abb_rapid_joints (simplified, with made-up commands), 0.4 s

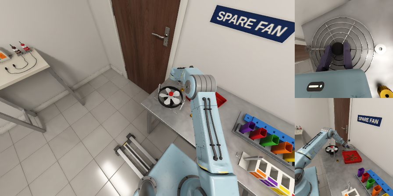R joints -43 66 2 65 -85 47 -84, 679 429 20, 74 -13 -66, -18 -98 -1, 30. Torso joints 485. Camera -7 232 661, 42 38 -83, 67 -74 0
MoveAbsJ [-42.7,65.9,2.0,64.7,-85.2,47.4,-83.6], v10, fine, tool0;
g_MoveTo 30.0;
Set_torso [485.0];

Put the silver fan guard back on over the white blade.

MoveAbsJ [-42.9,63.8,2.0,66.6,-85.1,47.5,-83.8], v30, fine, tool0;
g_MoveTo 0.0;
